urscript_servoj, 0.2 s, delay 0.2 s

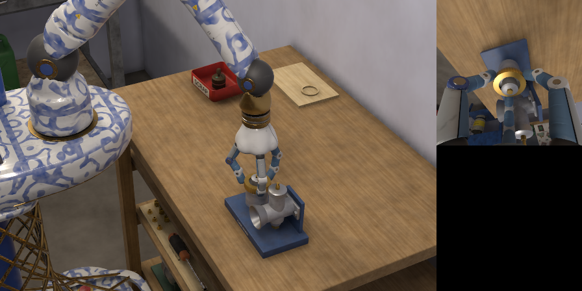R joints 31 35 -17 106 11 37 -6, 386 -336 90, 1 -8 -100, 68 -74 6, 53, tips 0 -34 146, 30 18 146, -31 17 147. Torso joints 569. Base. Camera -232 -1397 1094, 36 72 -60, 90 -45 0
servoj([0.5446, 0.6175, -0.2909, 1.8540, 0.1924, 0.6386, -0.1014])
rq_move(160)
set_thumb([0.000, -0.034, 0.146])
set_index([0.030, 0.018, 0.146])
set_middle([-0.031, 0.017, 0.147])
set_torso([0.569])
set_base([0.000, 0.000, 0.0000])

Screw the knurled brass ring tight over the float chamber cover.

servoj([0.3533, 0.6639, -0.5286, 1.8628, 0.4083, 0.6523, 0.6492])
rq_move(187)
set_thumb([0.000, -0.023, 0.143])
set_index([0.017, 0.009, 0.141])
set_middle([-0.016, 0.008, 0.141])
